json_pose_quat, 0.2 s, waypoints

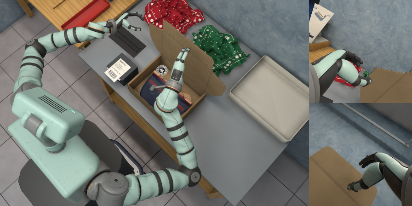R 598 -65 387, 83 31 -47, 44 17 88, 60, tips 13 3 105, 18 75 105, 4 76 106. L 639 234 273, 52 -81 -26, -84 -54 0, 44, tips 13 -11 104, 18 -67 105, 4 -68 105. Base. Camera 165 -379 1367, 22 25 -94, 71 -70 -3
{"right": {"position": [0.598, -0.065, 0.387], "rotation": [0.293, 0.487, 0.706, 0.423], "gripper": 0.060, "thumb": [0.013, 0.003, 0.105], "index": [0.018, 0.075, 0.105], "middle": [0.004, 0.076, 0.106]}, "left": {"position": [0.639, 0.234, 0.273], "rotation": [0.292, 0.696, -0.383, 0.533], "gripper": 0.044, "thumb": [0.013, -0.011, 0.104], "index": [0.018, -0.067, 0.105], "middle": [0.004, -0.068, 0.105]}, "base": [0.000, 0.000, 0.000]}

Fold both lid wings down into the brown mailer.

{"right": {"position": [0.648, -0.063, 0.384], "rotation": [0.290, 0.487, 0.709, 0.420], "gripper": 0.061, "thumb": [0.012, 0.003, 0.104], "index": [0.019, 0.075, 0.105], "middle": [0.003, 0.076, 0.106]}, "left": {"position": [0.639, 0.234, 0.272], "rotation": [0.290, 0.699, -0.385, 0.528], "index": [0.018, -0.066, 0.105], "middle": [0.004, -0.069, 0.105]}}
